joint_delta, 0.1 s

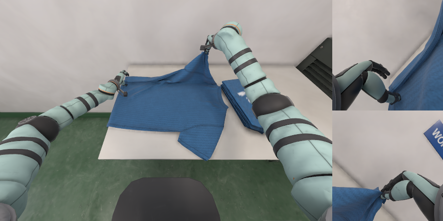R joints 73 33 -24 63 43 -71 49, 773 -220 214, 37 -2 -93, 93 -4 37, 0, tips 13 34 106, 18 43 106, 3 40 106. L joints 60 47 -59 62 -25 -18 109, 749 259 37, 63 -11 -77, -76 13 -64, 50, tips 13 -8 104, 18 -70 105, 4 -70 105. Torso joints 207. Base. Head 0 45. Camera 163 0 518, 58 0 -82, 0 -100 0

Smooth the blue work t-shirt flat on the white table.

Rt507545469i496471482m502484489 L502494502490495505499501t500500500i500500500m500499500 B500500500 E500499
